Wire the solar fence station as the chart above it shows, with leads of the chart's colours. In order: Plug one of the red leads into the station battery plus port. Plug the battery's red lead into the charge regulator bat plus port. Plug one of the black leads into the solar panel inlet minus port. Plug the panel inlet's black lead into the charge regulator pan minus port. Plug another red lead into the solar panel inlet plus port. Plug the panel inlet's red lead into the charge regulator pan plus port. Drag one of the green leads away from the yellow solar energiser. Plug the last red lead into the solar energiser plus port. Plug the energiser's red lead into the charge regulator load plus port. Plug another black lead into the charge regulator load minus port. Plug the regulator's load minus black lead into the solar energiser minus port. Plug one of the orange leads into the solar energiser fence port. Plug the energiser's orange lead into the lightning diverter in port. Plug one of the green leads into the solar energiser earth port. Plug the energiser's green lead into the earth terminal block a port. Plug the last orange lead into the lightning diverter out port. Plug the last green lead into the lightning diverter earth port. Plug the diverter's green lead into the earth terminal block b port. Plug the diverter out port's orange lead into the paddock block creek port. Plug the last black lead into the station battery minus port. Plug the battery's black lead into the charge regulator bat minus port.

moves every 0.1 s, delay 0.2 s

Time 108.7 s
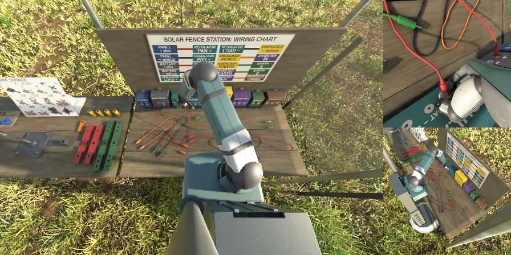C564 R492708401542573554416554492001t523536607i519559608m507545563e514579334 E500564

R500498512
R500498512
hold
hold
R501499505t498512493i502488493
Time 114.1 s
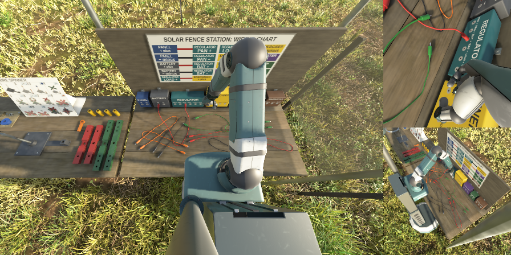C564 R545693386555583508424546546016t517525606i517568607m506544574e542558328 E500564

R564503473504520501500
R563504470504520501500
R561504465504520501500
R559504461504521501500
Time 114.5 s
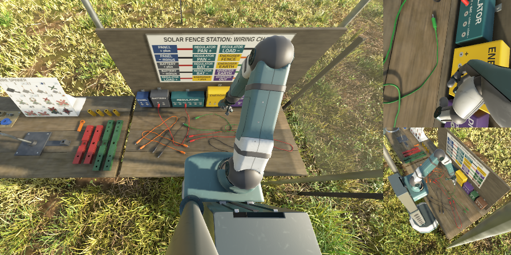C564 R571694376554584497439541568016t517525606i517568607m506544574e557556325 E500564

R556504457504521500500
R553504453504521500500
R548504449504522500500
R545504446504522500500
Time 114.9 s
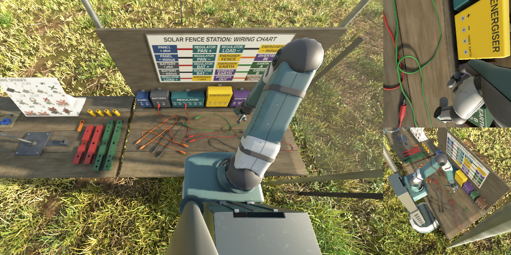C564 R594696360550585486463536586016t517525606i517568607m506544574e571555320 E500564

R540505442504522500500
R535506439503523500500
R528507436503523500500
R520509435503522500500
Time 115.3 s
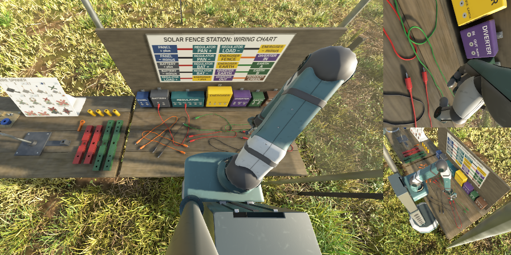C564 R610698341545587478488531594016t517525606i517568607m506544574e585555312 E500564

R508512446502518500500
R498514460500512502500
R496510478
hold
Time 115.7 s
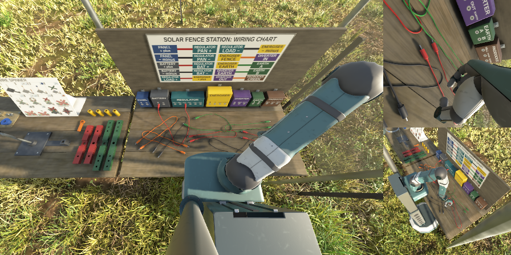C564 R618702314535588468521526594016t517525606i517568607m506544574e597558303 E500564

hold
R501500499500500500500
hold
hold
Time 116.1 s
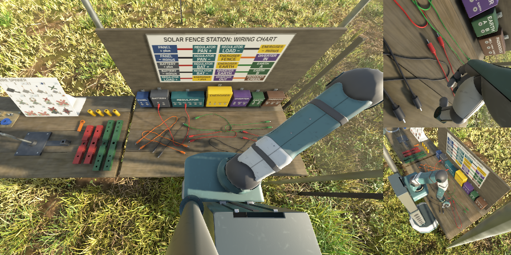C564 R617704308532588466525527593016t517525606i517568607m506544574e601560302 E500564

R501503494502502497500
R502508489505504493500
R503515485506505490500
R504520484507505488500
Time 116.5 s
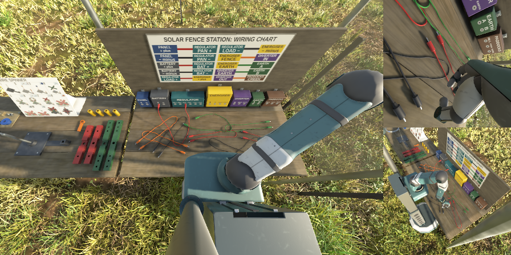C564 R617705306534588467528524593016t517525606i517568607m506544574e602561301 E500564

R503524484507505488500
R503527486507505488500
R502529489506504489500
R501528492505502490500
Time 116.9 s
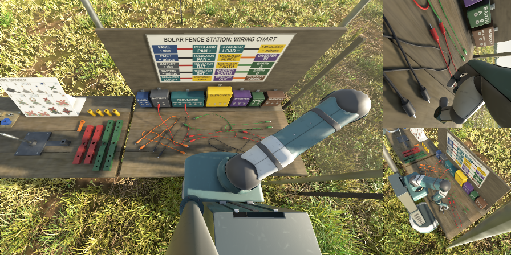C564 R619712301544586472536512593016t517525606i517568607m506544574e613578302 E500564

R500520496503501494500
R500511499
R502504504500499500500
R503501507500498500500
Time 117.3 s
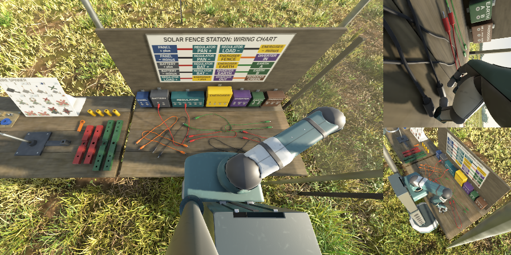C564 R619723298554581476540500591016t517525606i517568607m506544574e620600303 E500564

R504500509500498500500
R504500509500498500500
R503502507
R501504504500499500500
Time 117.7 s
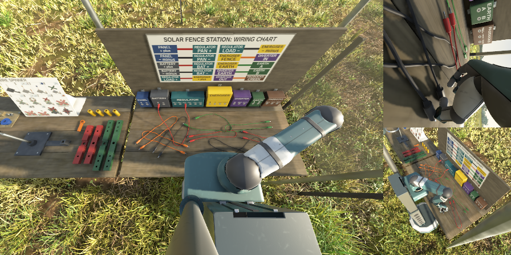C564 R621724300554581477539500592016t517525606i517568607m506544574e620600304 E500564

R500505501
R500505500
R500504500
hold
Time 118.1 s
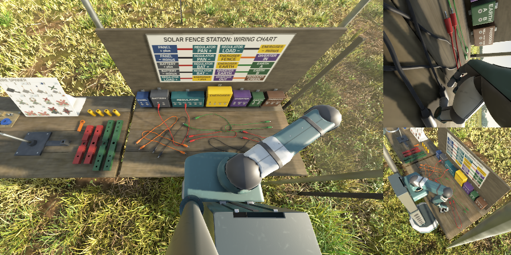C564 R622726302554581478537500593016t517525606i517568607m506544574e619601305 E500564

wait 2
R500502500
R500503500i500501501
hold
Rt501500501
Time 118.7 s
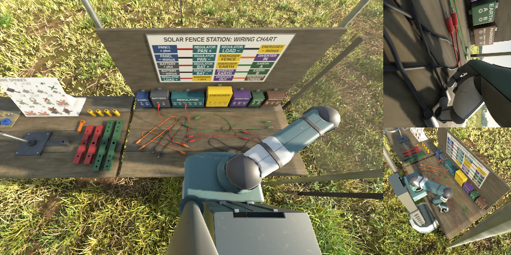C564 R622726302555581478537500593016t517525606i517568607m506544574e619602306 E500564

hold
hold
Rt501505500i500496501
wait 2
Ri501495500
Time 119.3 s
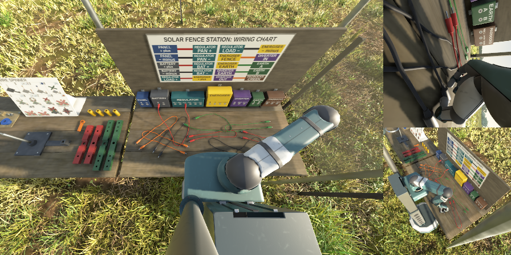C564 R622726302555581478537500593013t517528606i517567607m506544574e619602306 E500564

hold
Rt500497500
Ri500496501
hold
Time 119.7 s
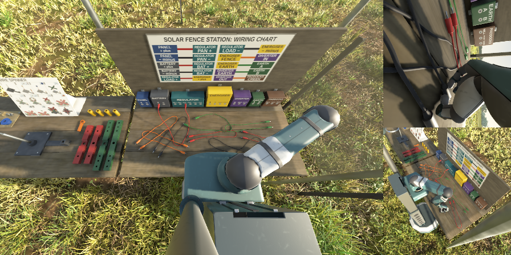C564 R622726302555581479537499593009t517531606i518564607m506544574e619602306 E500564

Ri500496501
Ri500496501
Ri500495500
Ri500498500
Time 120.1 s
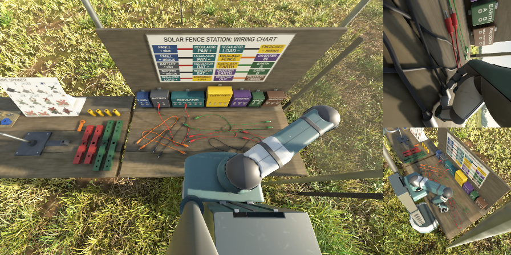C564 R622726302555581479537499593011t517528606i518562607m506544574e619602306 E500564

Rt501509497i501493497m500500499
Rt502518493i503485492m500500497
Rt503523489i504480488
Rm500500497
Rt503519490i504480488m500500497
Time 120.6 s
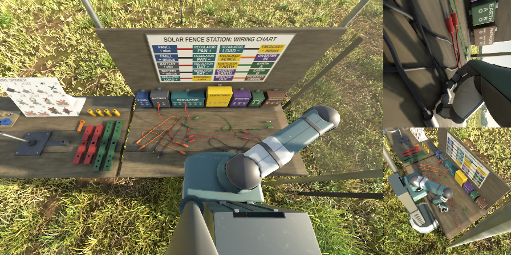C564 R622726302554581478537500593004t517532605i519558606m507544572e619602306 E500564

Rm500500497
Rt503518490m500500497
Rm500500497
hold
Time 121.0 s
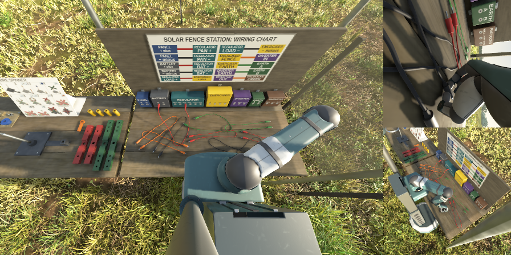C564 R622726302554581478537500593000t517536604i519558606m507544569e619602306 E500564

R500500499i505480486m500500497
R500495499
R497485509498496502500
R491474527496490505500t502514492i504482488m500501498
